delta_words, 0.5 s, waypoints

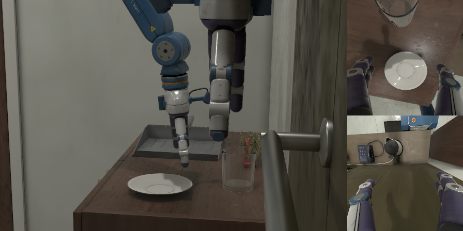R 54 114 593, 0 100 0, 14 0 99, 126, tips 0 -75 146, 12 74 147, -12 74 147. L 24 332 1242, 12 99 2, 4 2 -100, 126, tips 0 76 144, 12 -75 146, -12 -75 146. Camera 1229, 0 20 98, 100 -1 0

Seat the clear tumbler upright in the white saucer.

R right 1 down 1 tipaway 0 L right 100 up 27 away 20 tipaway 1 ccw 15 tipright 10 close 21t500484501i500517501m500516501
